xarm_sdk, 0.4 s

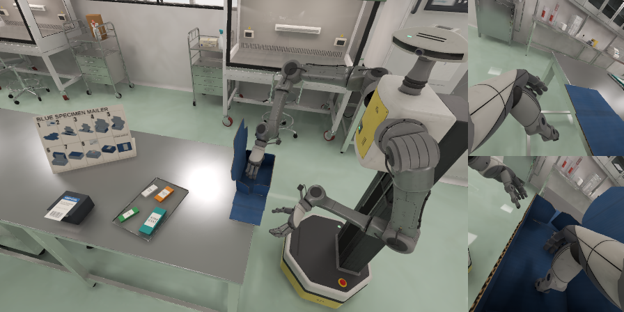R 537 8 18, 1 0 -100, 17 99 1, 69, tips 12 9 134, 25 93 135, 6 94 135, -11 94 131. L 397 254 -22, 83 5 -56, 13 -99 11, 89, tips 10 2 134, 25 -103 135, 7 -103 135, -12 -104 132. Base. Camera 427 874 894, 20 -72 -66, -96 -29 3
right.set_servo_cartesian([536.9, 8.0, 18.2, 179.7, 0.3, 170.3])
right.set_gripper_position(564)
right.move_thumb(11.7, 8.6, 133.9)
right.move_index(24.6, 93.2, 135.3)
right.move_middle(6.4, 94.0, 135.0)
right.move_ring(-11.0, 94.3, 130.9)
left.set_servo_cartesian([396.8, 253.5, -22.2, 168.7, -55.4, 16.9])
left.set_gripper_position(730)
left.move_thumb(10.0, 1.9, 133.9)
left.move_index(25.0, -103.5, 135.4)
left.move_middle(6.6, -103.3, 135.2)
left.move_ring(-11.7, -104.0, 131.6)
base.move(0.0, 0.0, 0.0)

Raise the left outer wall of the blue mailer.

right.set_servo_cartesian([536.5, 6.9, 9.3, 180.2, 0.0, 170.2])
right.set_gripper_position(609)
right.move_thumb(11.7, 7.7, 134.0)
right.move_index(24.7, 93.0, 135.4)
right.move_middle(6.3, 101.8, 137.3)
right.move_ring(-11.0, 94.5, 130.9)
left.set_servo_cartesian([407.9, 253.8, -23.0, 168.7, -55.0, 17.1])
left.move_thumb(9.8, 1.7, 133.9)
left.move_index(24.9, -103.3, 135.4)
left.move_ring(-11.6, -103.9, 131.6)
